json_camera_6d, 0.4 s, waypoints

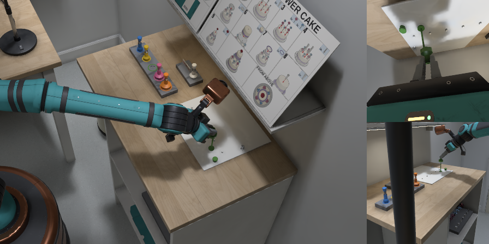R 93 26 1621, 56 16 82, -53 -69 50, 13. Camera 1415, 4 -61 -79
{"arm": {"position": [0.093, 0.026, 1.621], "rotation": [-0.638, 0.711, 0.296, -0.533, -0.685, 0.496], "gripper": 0.013}}

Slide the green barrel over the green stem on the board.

{"arm": {"position": [0.097, 0.041, 1.634], "rotation": [-0.631, 0.715, 0.300, -0.539, -0.683, 0.493], "gripper": 0.000}}
